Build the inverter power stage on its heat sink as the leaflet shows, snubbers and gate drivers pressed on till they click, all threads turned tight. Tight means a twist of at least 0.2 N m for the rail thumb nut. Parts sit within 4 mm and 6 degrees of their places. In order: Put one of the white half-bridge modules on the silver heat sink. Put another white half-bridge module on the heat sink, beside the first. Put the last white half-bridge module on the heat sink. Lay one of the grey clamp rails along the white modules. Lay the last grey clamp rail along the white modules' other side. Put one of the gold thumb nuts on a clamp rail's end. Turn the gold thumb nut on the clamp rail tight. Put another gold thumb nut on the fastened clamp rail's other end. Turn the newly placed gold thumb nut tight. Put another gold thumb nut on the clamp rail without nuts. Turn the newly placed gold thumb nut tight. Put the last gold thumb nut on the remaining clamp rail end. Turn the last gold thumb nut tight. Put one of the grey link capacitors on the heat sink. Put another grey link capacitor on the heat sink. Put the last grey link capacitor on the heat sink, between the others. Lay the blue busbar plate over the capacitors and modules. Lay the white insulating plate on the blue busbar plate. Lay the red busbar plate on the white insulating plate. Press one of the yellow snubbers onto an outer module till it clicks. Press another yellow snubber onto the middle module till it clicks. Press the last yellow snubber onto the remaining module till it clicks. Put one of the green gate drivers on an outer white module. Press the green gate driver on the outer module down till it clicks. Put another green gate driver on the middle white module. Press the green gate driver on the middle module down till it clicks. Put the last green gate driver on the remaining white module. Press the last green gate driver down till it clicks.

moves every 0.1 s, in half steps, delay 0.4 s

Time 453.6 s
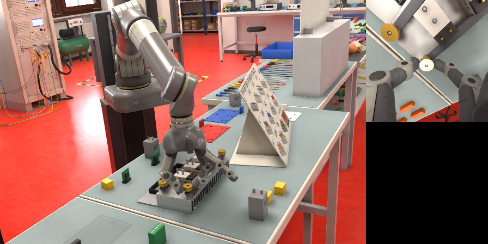C519 R493629494500600500594499535023t500475676i530621660m500522678r470624658e456523578

R500498500500558500500i500496503r500494504e506498502
R499498502500592500500i500496503r500497502
R499498502500604500500i500494504
R500498500502604501500i500497502r500496503
R500498500502604501500
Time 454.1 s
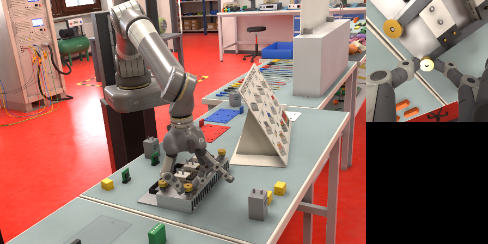C519 R493629494501600500597499525019t500477675i530612668m500520677r470611668e457523578

R499498502500604500500i500499500r500498501
R499498502500604500500r500501499
R500498500500604500500i500498501
R500498500500578500500t500507498m500489496r500503498
Rt500501500i500501500m500500501r500502499
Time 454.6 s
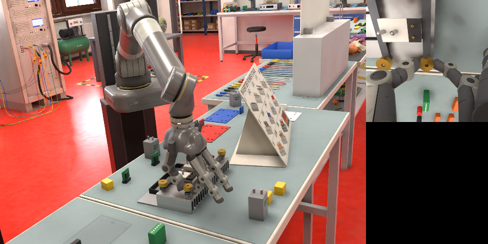C519 R493629494500600500574500432019t500477675i530607671m500519677r470607671e463521580

R500498500500480500500t500499500m500502500
R502500501500432500500t500498500m500503500r500503498
R500500500500404500500t500497499
R498500499500396500500
R498500499500396500500
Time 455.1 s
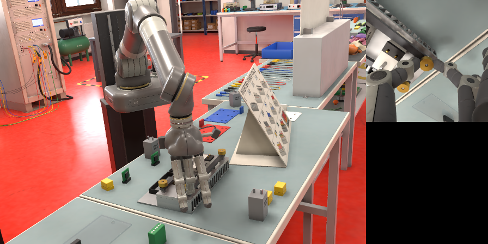C519 R493629494501600500520500402022t500476675i530607671m500521678r470603673e466521581

R500500500500398500500t500499500i500505496m500502500r500509494
R502500501500398500500t500501501i500518486m500498501r500521484
R499500502500398500500t500502501r500520484
R499500502500402500500t500503501
R500500500500462500500t500504501m500499500
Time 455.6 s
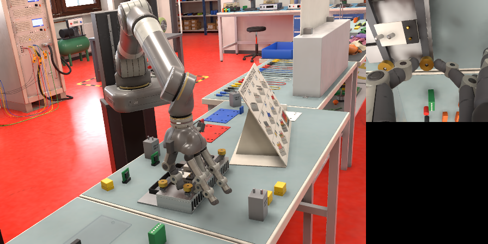C519 R493629494501600500590500457027t500473675i530607671m500523677r470603673e460522579

R498500499500548500500t500501500i500501499m500495499r500506495
R500500500500594500500t500506498i500498502m500487496r500503497
R500500500500604500500t500508496i500493506m500482493r500497502
R500500500499604502500t500507497i500492507m500486495r500492506
R498498499499604502500t500507498i500492507r500492506
